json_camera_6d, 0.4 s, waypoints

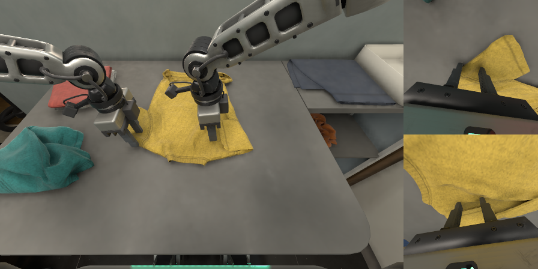R 30 -13 471, 14 60 79, -1 -80 60, 41. L -184 4 467, 14 60 79, 0 -79 61, 38. Base. Head 0 53. Camera 1171, 0 -61 -80
{"right": {"position": [0.030, -0.013, 0.471], "rotation": [-0.990, 0.088, 0.107, -0.006, -0.798, 0.603], "gripper": 0.041}, "left": {"position": [-0.184, 0.004, 0.467], "rotation": [-0.991, 0.086, 0.107, -0.003, -0.794, 0.608], "gripper": 0.038}, "base": [0.000, 0.000, 0.000], "head": [-0.001, 0.919]}

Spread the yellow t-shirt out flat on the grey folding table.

{"right": {"position": [0.030, -0.013, 0.471], "rotation": [-0.990, 0.088, 0.107, -0.006, -0.797, 0.603], "gripper": 0.041}, "left": {"position": [-0.184, 0.006, 0.468], "rotation": [-0.991, 0.084, 0.109, -0.001, -0.794, 0.607], "gripper": 0.038}, "base": [0.000, 0.000, 0.000], "head": [0.001, 0.919]}
